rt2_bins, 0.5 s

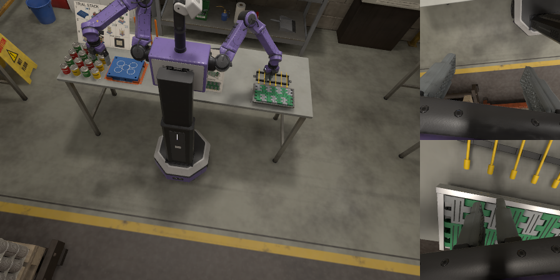R 282 -595 110, 0 -1 -100, 38 -93 1, 20. L -7 472 356, 0 0 -100, -29 -96 0, 94. Base. Camera -1134 -247 1525, 51 0 -86, 13 -99 7

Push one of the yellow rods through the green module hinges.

0 147 157 108 128 129 68 201 128 128 128 128 128 128 0 128 128 128
